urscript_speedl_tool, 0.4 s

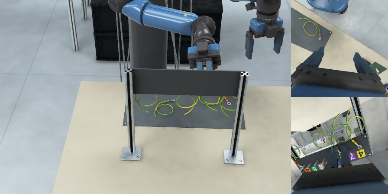R 159 882 1099, -6 18 -98, 97 -21 -10, 15. L 380 953 1339, 3 100 -6, 96 -1 29, 94. Camera 1935, -1 65 76, 100 2 0

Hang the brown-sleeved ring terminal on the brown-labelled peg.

speedl(in_tool([0.017, -0.004, -0.146, -0.01, -0.01, -0.01]), a=5) # right
rq_move(110) # right
speedl(in_tool([0.000, 0.000, 0.000, 0.00, 0.00, 0.00]), a=5) # left
rq_move(0) # left
